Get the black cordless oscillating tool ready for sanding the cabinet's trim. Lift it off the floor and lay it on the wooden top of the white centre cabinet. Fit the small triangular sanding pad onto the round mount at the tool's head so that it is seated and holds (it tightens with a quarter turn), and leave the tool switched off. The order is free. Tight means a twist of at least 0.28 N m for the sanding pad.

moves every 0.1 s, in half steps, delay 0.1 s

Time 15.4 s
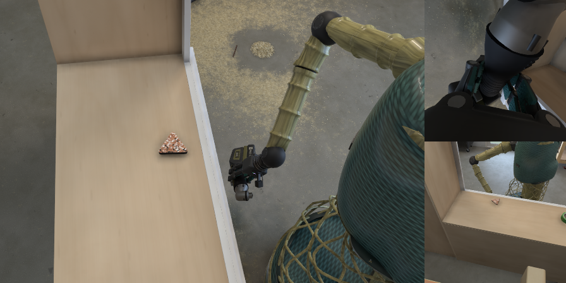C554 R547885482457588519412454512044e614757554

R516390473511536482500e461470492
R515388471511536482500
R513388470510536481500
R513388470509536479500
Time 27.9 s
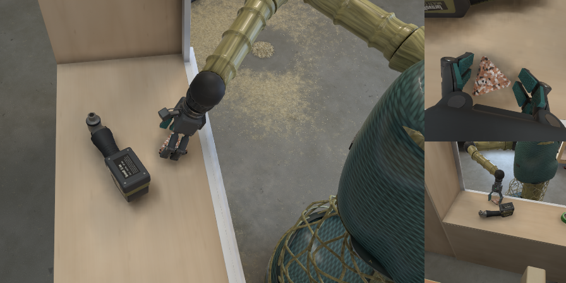C554 R485760431458591497492500600089e571696536

R500500500500500500460
R500498500500500500460
R500498500500500500490
R500500500500500500490
R502500499500500500490
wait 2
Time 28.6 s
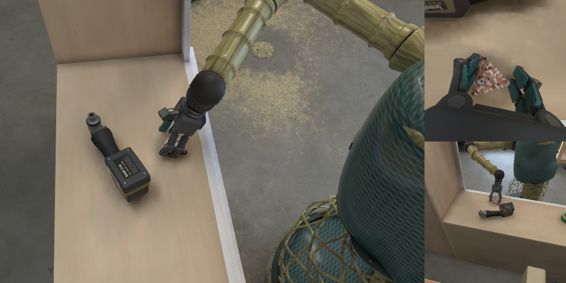C554 R485760431458591497492500600069e571696536

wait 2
R491482502
R483460504500498500500
R473438505500492500500e503476500
R466426506499484498500e502478499
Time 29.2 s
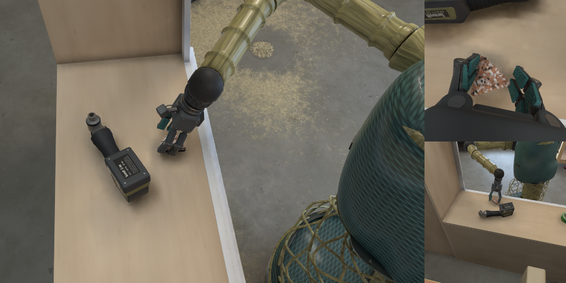C554 R482754431458591496491500600069e571692536

R461430507499476496500
R458440507498470494500
R451452508496468495500
R448460511496468498500
